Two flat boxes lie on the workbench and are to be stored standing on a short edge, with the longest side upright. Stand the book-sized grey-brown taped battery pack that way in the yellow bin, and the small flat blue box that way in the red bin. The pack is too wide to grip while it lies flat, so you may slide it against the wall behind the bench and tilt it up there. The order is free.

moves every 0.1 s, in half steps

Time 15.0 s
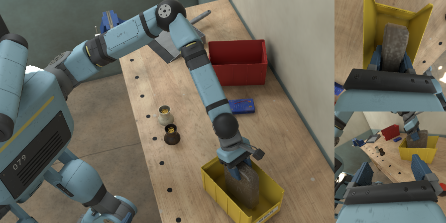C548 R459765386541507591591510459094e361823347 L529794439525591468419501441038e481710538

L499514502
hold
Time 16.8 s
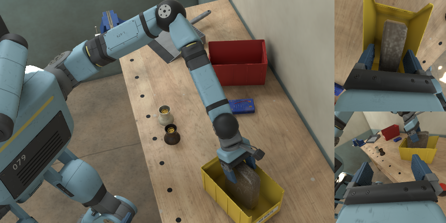C548 R459765386541507591591510459094e361823347 L529794439525591467419501441070e481710538

L500508500
hold
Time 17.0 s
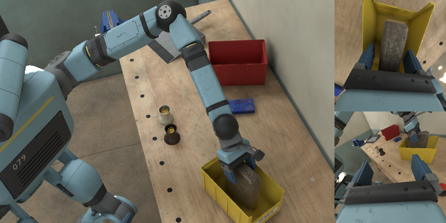C548 R459765386541507591591510459094e361823347 L529795439525591467419501441070e481710537

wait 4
L498502499
hold
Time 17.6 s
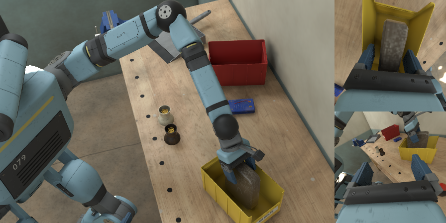C548 R459765386541507591591510459094e361823347 L529795439525591467419501441070e481711537

hold
L500494500
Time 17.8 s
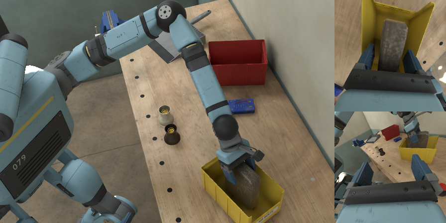C548 R459765386541507591591510459094e361823347 L528795439525591467419501441070e481711537

L496470505
L491440511498498499500
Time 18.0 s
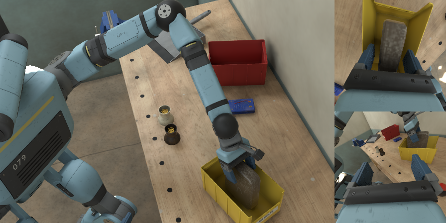C548 R459765386541507591591510459094e361823347 L528793439525591467419501441070e480709538

L490414515500494497500
L490408523501490498503e474460533
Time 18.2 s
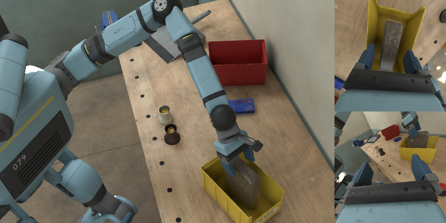C548 R459765386541507591591510459094e361823347 L527783441526591467420501439070e477704541

L494428552501486498500
L501456585501480496504
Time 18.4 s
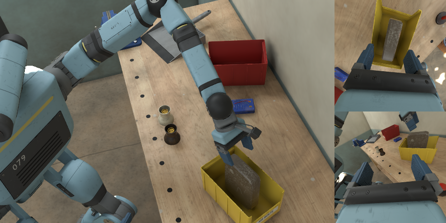C548 R459765386541507591591510459094e362823347 L526775446529591469424502435073e474701547

L503478605499476494500
L503490612499476494505e465492589
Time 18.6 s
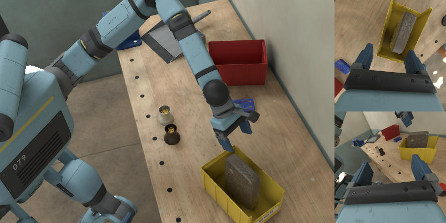C548 R459765386541507591591510459094e361823347 L527772458534590472430504429077e470698556

L505498616499474494500e463500591
L506502620499470494504e460504588
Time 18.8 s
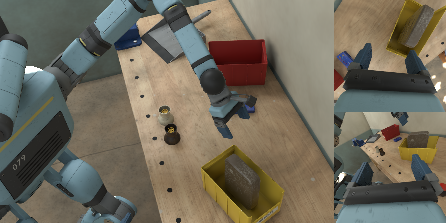C548 R459765386541507591591510459094e361824347 L527771471538589475438505422082e466698567

L505500619499470492500e457510589
L505500619497470490504
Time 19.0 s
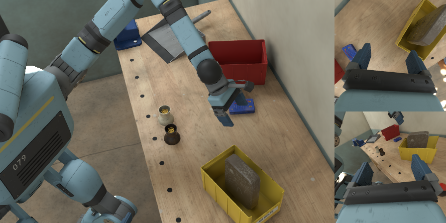C548 R459765386541507591591510459094e362824347 L528771484544587479447506415086e461699577

L505500619497470490500
L505502619497470490500
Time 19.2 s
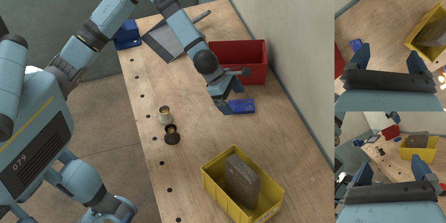C548 R459765386541507591591510459094e362824347 L528771497549585483457506410090e456702587

L505500622496470489500
L505500619496472489500
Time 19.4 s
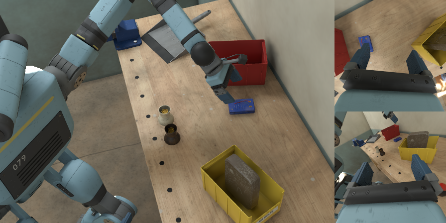C548 R459765386541507591591510459094e362824347 L529771511555583487468506405090e450708598

L505506606496474492500
L503512592496478492500
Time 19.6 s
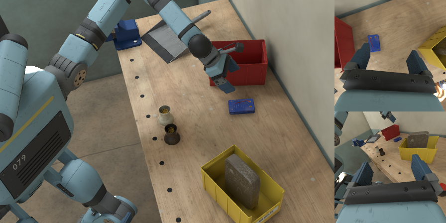C548 R459765386541507591591510459094e362824347 L529771522558581491478505403090e445716607

L504524582496480492500e462564554
L505550571496480489500e470542535
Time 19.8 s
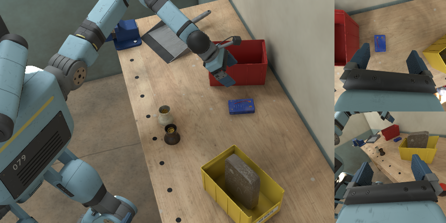C548 R459765386541507591591510459094e361823347 L530773532561579493485503401090e441724613

L504576557496480489500
L503598535496482492500
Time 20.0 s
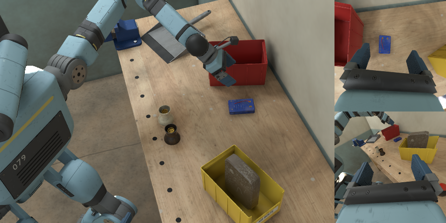C548 R459765386541507591591510459094e362824347 L530782538565576497493502400090e439727616

L505604517497486495500
L502598507498490496500
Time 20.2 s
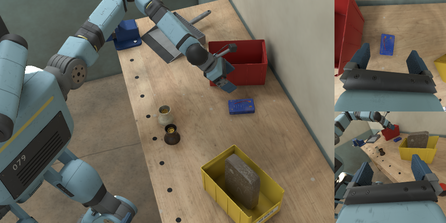C548 R459765386541507591591510459094e362824347 L531793540567574499498500400090e440734617

L503584502
L507576501
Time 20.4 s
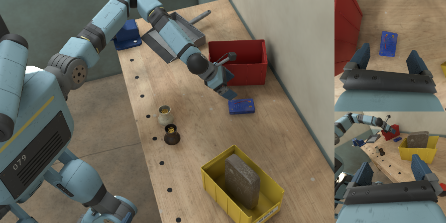C548 R459765386541507591591510459094e362824347 L531801540568574500500500400090e442741617

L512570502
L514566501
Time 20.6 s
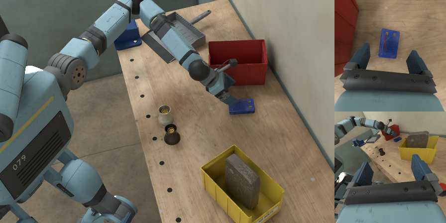C548 R459765386541507591591510459094e362824347 L532811540568574500500500400090e443749617

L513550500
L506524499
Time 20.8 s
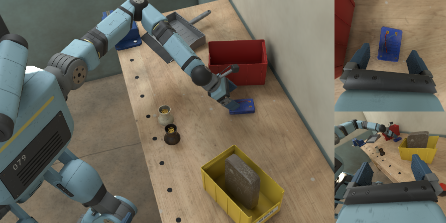C548 R459765386541507591590510459094e362824347 L534817540568574500500500400090e444757617

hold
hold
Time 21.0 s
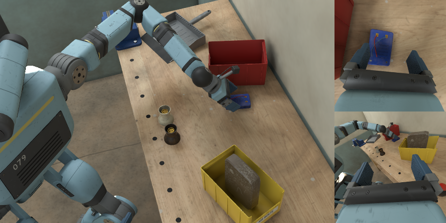C548 R459765386541507591591510459094e362823347 L534818540568574500500500400090e444757617

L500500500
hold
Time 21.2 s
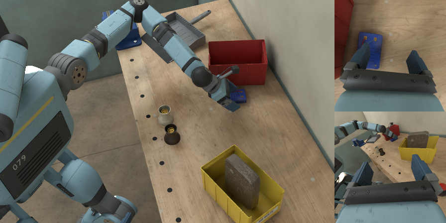C548 R459765386541507591591510459094e362824347 L534818540568574500500500400090e444757617

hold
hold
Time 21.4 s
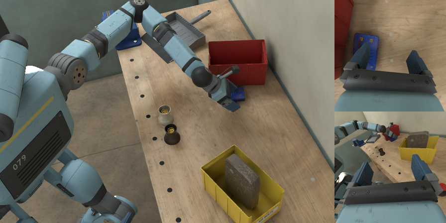C548 R459765386541507591591510459094e362824347 L534818540568574500500500400090e444757617

L489498520500498500497
L479496539500496500495
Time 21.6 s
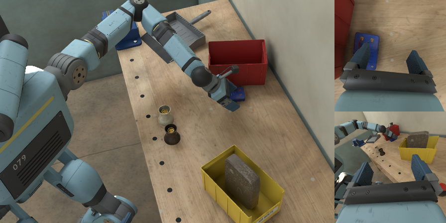C548 R459765386541507591591510459094e362824347 L533818542568574501501500400090e443753617

L472496544500496500500
L471498546500494500497e490398490
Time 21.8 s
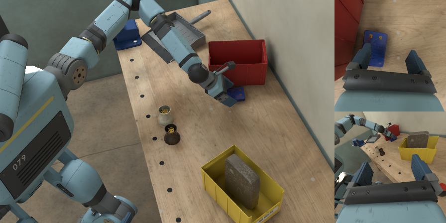C548 R459765386541507591591510459094e362824347 L531817546568573502502500400085e442740616

L474502546
L478504541499496502500
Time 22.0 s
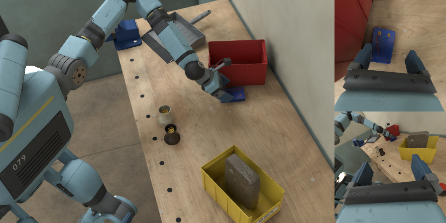C548 R459765386541507591591510459094e361823347 L527817552568573503505500400082e441730615

L486502524
hold
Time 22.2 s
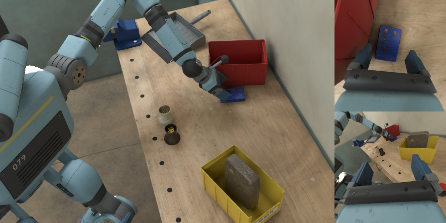C548 R459765386541507591591510459094e361823347 L526817555568573503506499400082e440726615

hold
hold
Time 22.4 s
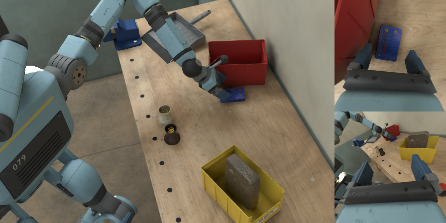C548 R459765386541507591591510459094e361823347 L525817555568574503506499400082e439726615

hold
hold
L501500498
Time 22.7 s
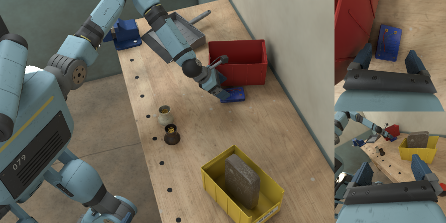C548 R459765386541507591591510459094e361823347 L526817555568574504506499400082e440726615

hold
hold
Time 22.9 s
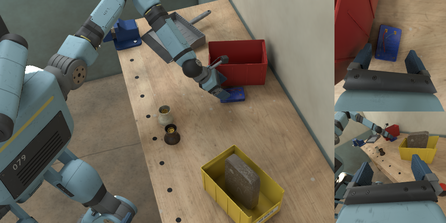C548 R459765386541507591591510459094e361823347 L526818555568574504506499400082e440727615

hold
L506518499
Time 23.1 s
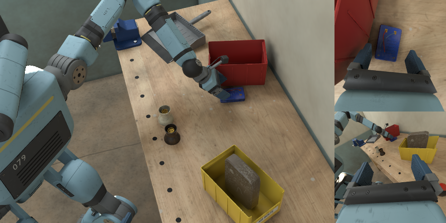C548 R459765386541507591591510459094e361823347 L526818555568574504506499400082e440727615

L510536500
L512544502
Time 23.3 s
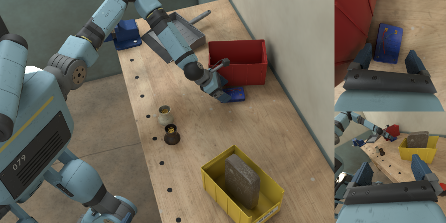C548 R459765386541507591590510459094e361823347 L527823555567574503506499400082e441731616

L512538502
L506522502
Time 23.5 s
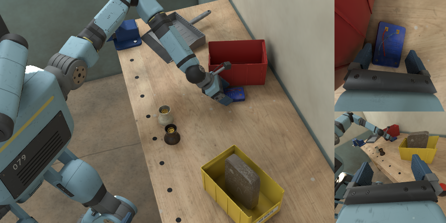C548 R459765386541507591591510459094e361823347 L528826555567574503506499400082e442737616

L500506500
hold
